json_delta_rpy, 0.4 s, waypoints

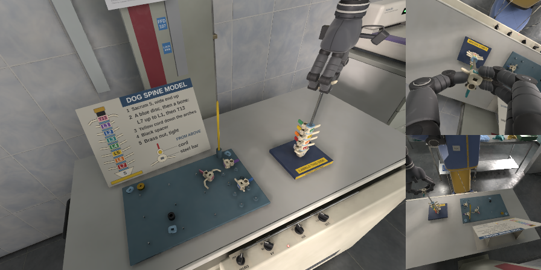R 587 -337 305, -1 0 -100, -28 96 0, 18, tips 0 -21 159, 15 18 160, -15 21 160. Base. Camera 264 183 616, 69 -27 -67, -44 -89 -9

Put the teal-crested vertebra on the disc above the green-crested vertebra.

{"arm": {"position": {"x": 0.9, "y": 0.8, "z": -34.7}, "rotation": {"roll": 1.4, "pitch": -5.3, "yaw": -0.1}, "grip": 0.02, "thumb": {"thumb_x": 0.0, "thumb_y": 2.5, "thumb_z": -1.1}, "index": {"index_x": 0.0, "index_y": 1.0, "index_z": 0.0}, "middle": {"middle_x": 0.0, "middle_y": -4.5, "middle_z": -2.5}}}
